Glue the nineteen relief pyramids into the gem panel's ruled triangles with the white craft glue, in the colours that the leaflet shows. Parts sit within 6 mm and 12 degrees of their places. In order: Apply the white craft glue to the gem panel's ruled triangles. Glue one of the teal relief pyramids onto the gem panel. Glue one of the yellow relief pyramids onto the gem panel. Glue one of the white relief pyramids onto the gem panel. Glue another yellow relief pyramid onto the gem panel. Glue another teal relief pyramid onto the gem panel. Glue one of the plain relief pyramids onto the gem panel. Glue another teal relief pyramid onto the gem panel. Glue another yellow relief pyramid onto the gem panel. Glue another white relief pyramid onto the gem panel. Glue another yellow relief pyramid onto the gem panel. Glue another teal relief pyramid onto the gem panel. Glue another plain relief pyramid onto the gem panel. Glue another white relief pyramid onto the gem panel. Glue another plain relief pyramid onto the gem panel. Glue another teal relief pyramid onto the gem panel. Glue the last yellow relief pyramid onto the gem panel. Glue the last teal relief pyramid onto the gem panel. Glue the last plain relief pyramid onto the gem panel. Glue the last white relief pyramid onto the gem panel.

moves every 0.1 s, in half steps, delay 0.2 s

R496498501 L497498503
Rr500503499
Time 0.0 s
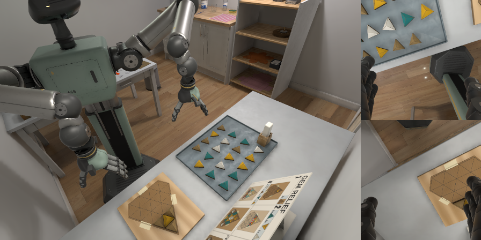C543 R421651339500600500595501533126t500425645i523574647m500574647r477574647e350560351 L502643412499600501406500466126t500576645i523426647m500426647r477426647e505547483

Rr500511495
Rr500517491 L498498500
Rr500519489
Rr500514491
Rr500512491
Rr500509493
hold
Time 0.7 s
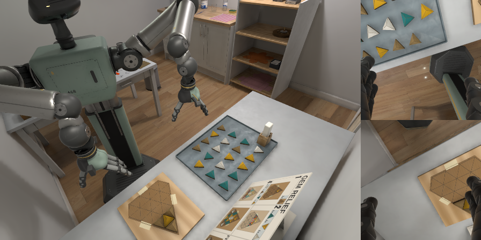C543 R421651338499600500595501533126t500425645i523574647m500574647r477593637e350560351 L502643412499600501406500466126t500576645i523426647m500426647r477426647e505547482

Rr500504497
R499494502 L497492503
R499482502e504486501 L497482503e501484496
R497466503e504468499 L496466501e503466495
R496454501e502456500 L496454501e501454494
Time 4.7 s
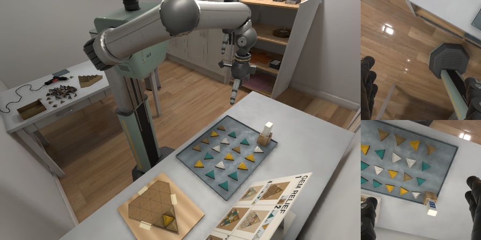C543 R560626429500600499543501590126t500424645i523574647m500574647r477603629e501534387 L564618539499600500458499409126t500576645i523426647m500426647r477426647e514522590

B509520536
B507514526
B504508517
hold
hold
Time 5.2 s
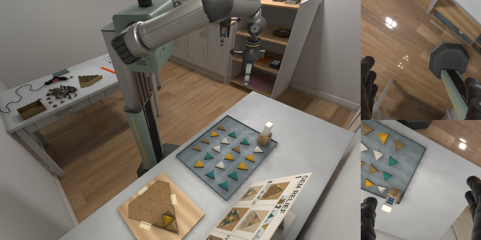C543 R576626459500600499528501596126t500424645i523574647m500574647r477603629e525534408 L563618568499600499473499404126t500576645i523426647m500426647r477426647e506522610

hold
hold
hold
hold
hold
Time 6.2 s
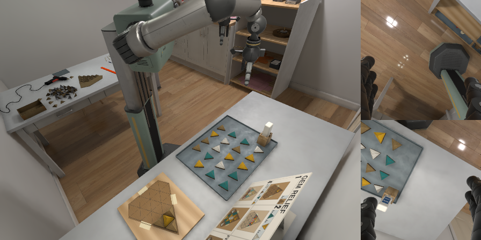C543 R577626461500600499527501596126t500424645i523574647m500574647r477603629e526535410 L563618569499600500474500403126t500576645i523426647m500426647r477426647e506522611

R438516420502482500500t500508500i500492500m500492500e466488420
R431518408502480500500t500510500i500490500m500490500e460496409
R430518406500480500500t500510500i500489500m500489500
R430518406500480500500t500509500i500489500m500489500
R431518410500480500500t500507499i500489499m500489499
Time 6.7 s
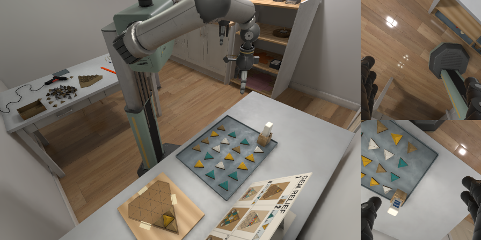C543 R566629445500600500515500599116t500432645i523566647m500566647r477603629e518531393 L563618569499600500474499403126t500576645i523426647m500426647r477426647e506522611

R429518410500480500500t500506499i500489499m500489499
R431518410500480502500t500506500i500489500m500489500
R431518410500480502500t500507500i500489500m500489500
R430520406500480500500t500508500i500489500m500489500
R433520409498482500500t500509500i500488500m500488500
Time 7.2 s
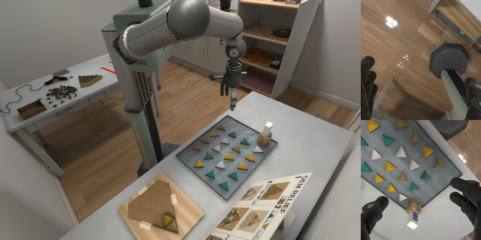C543 R547635421501600500495500600089t500443645i523549646m500549646r477603629e502533369 L563618569499600500474499403126t500576645i523426647m500426647r477426647e506522611

R440516422498484500500t500510500i500495500m500495500
R451512440500486500500t500510499i500495500m500495500
R471506466500492500500t500510500i500496500m500496500
R489502488t500509500
Rt500501500i500499500m500499500
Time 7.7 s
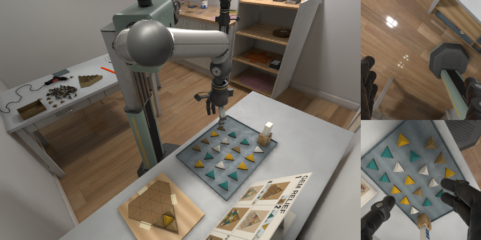C543 R530640399500600501479499598065t500454645i523537646m500537646r477603629e480541352 L562618569499600500474500403126t500576645i523426647m500426647r477426647e506522611

Rt500507499i500494499m500494499r500498502
Rt500501500i500499500m500499500r500499500
Rt500505500
R496496499t500507500i500497500m500497500
R495496497t500514497i500491498m500491498r500499501
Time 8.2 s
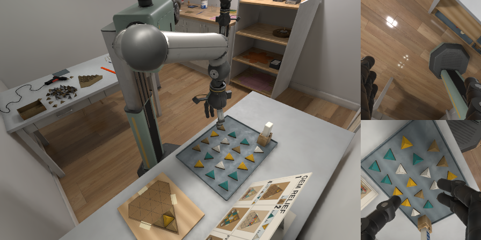C543 R529640398500600500478500598051t500462645i523531646m500531646r477602630e478541352 L563618569499600500474500403126t500576645i523426647m500426647r477426647e506522611

Rt500501500i500501500m500501500r500504496
Rr500504496
hold
Rr500504496
R513504503500496500500t500499500r500504496
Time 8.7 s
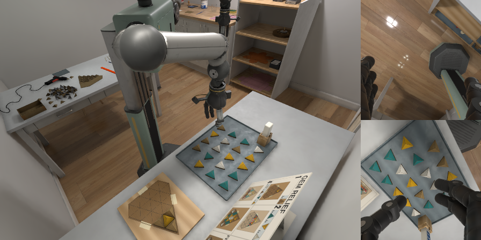C543 R529640397500600500478500598044t500468644i523530646m500530646r477598633e478541351 L563618569499600500474500403126t500576645i523426647m500426647r477426647e506522611

R541512509500490500500e547490526
R569518514500486500500
R587524518500482500500
R593526521500480500500r500504496
R593526521500480498500
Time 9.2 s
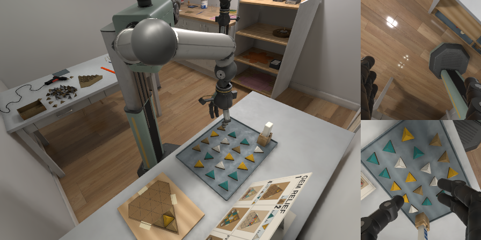C543 R537642399500600500472500596049t500466645i523532646m500532646r477598633e486540356 L562618569499600500474500403126t500576645i523426647m500426647r477426647e506522611

R595524518500480498500e575530548
R592526517500480498500
R592526517500480498500
R593526519500478498500r500504496
R595526520500478498500
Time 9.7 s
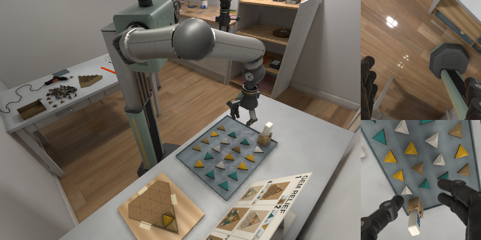C543 R564650404499600500454500589049t500466645i523533646m500533646r477597634e507545369 L563618569499600500474500403126t500576645i523426647m500426647r477426647e506522611

R593526519500480498500
R584524515500482498500
R571520512500484498500r500504497e544542572
R547512507500490498500e529534551
R519504502
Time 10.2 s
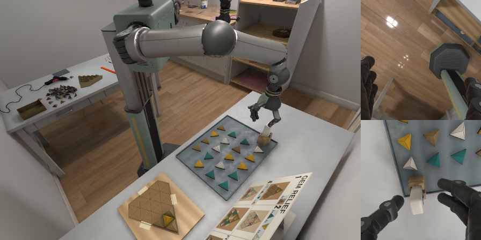C543 R590657409499600500438500578049t500466645i523533646m500533646r477597634e525553389 L563618569499600500474500403126t500576645i523426647m500426647r477426647e506522611

Rr500504496
R495498497500500498500
Rr500504497
hold
R503510505t500503500i500497500m500497500
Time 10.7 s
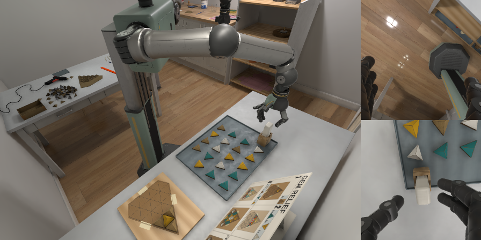C543 R596659410500600499434500575049t500466645i523533646m500533646r477599632e528558396 L563618569499600500474500403126t500576645i523426647m500426647r477426647e505522611

R512528518502500500500i500498500m500498500r500501499
R516542523t500506499i500496499m500496499r500496503
R513550520t500502500i500498500m500498500r500499500
R507548511500502498500t500502500
R501546504t500505499i500496500m500496500r500499501
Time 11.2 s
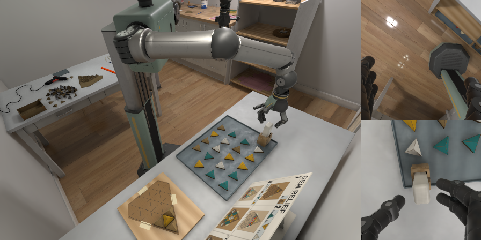C543 R599665413500600500434500575045t500468645i523530646m500530646r477602630e531562401 L563618569499600500474500403126t500576645i523426647m500426647r477426647e506522611

R498532499t500500501i500500501m500500501r500502499e503536514
R495514497r500501500e502526508
Rr500502499
Rt500499500
Rt500504500i500496500m500496500
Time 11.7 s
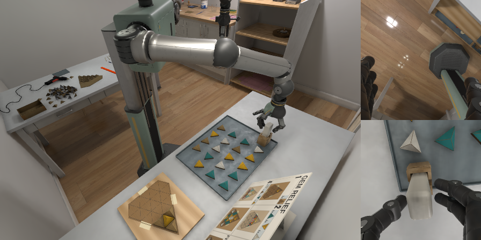C543 R601675415500600500435500576040t500470645i523529647m500529647r477602630e532571405 L563618569499600500474500403126t500576645i523426647m500426647r477426647e506522611

Rt500506500i500494500m500494500
R496498499
Rt500506500i500494500m500494500
Rt500506500i500494500m500494500
Rt500506500i500494500m500494500
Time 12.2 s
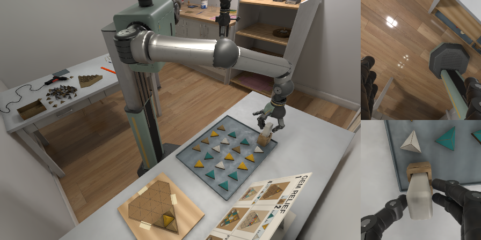C543 R601675415500600500435500576032t500474645i523524647m500524647r477601630e532571404 L563618569499600500474500403126t500576645i523426647m500426647r477426647e506522611

Rt500506500i500494500m500494500
Rt500502499i500498499m500498499
Rt500505498i500496498m500495498r500499500
Rt500509496i500494497m500493497r500497503
R496482499t500510496m500492497r500493505
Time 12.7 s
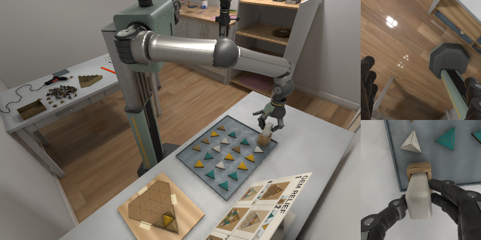C543 R601675415500600500435500576025t500478646i523519647m500520647r477601630e532571404 L563618569499600500474500403126t500576645i523426647m500426647r477426647e506522611

R496450499i500494498r500493505
R491426496t500509497m500491497r500494505
R481420488502502500500r500493504
R457442473504508499500r500493504
R427478452503516497500r500493504
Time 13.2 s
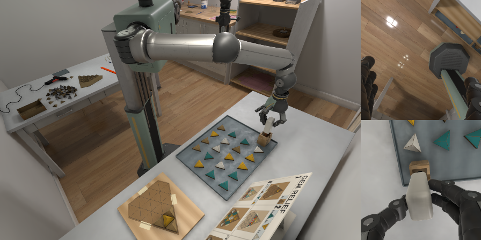C543 R600664414501600500435501576023t500479645i523519646m500520647r477593637e531565401 L563618569499600500474500403126t500576645i523426647m500426647r477426647e506522611

R407502440505520495500r500493504
R403508437504520493500r500493504
R403508439505520495500e419500402
R401510439505520495500e413500412
R404508443505520495500r500497501
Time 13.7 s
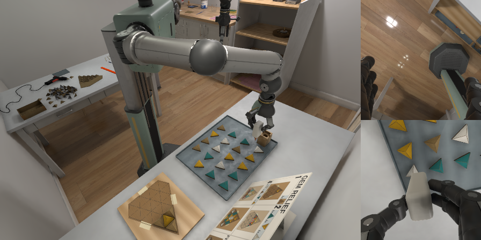C543 R579660401506600503448501585023t500479645i523519646m500520647r477582643e515559374 L563618568499600500474500403126t500576645i523426647m500426647r477426647e506522611

R404508441503522495500
R403508439503522495500
R405506438501522498500
R403506437500524500500
R403504439500524502500
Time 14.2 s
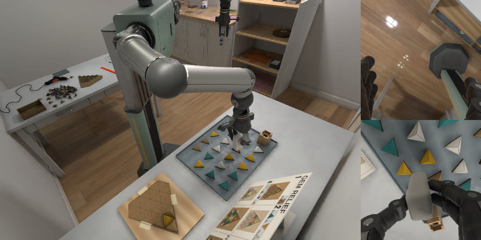C543 R553663385512599504466500594023t500479645i523519646m500520647r477578645e488561352 L563618569499600500474499403126t500576645i523426647m500426647r477426647e506522611

R404500441500524502500
R404498441499526504500e401508481
R404500441499526504500e403510488
R405500440499526504500
R405500440499526504500
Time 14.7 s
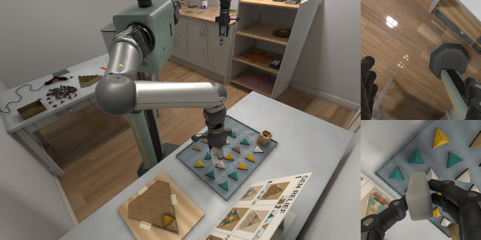C543 R527664368511599501489500599023t500479645i523519646m500520647r477578645e459564342 L562618569499600500474500403126t500576645i523426647m500426647r477426647e506522611

R404500441499526506500
R406498442499526504500
R405498440499526504500
R405500440501526504500
R404500441501526506500e420504527
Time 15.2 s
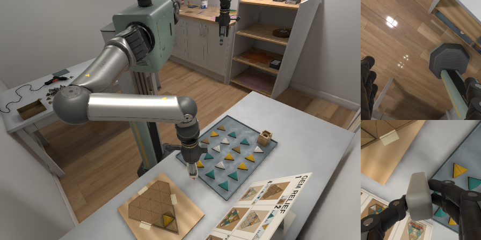C543 R501664352508600499514500599023t500479645i523519646m500520647r477578645e429571344 L562618569499600500474500403126t500576645i523426647m500426647r477426647e506522611

R404500443501526506500e432482527
R406500442499526504500e441470527 Le501498498
R406498442501526504500e447462527 Le500500498
R405498440501526504500e457460527
R415498444501522504500e468460520
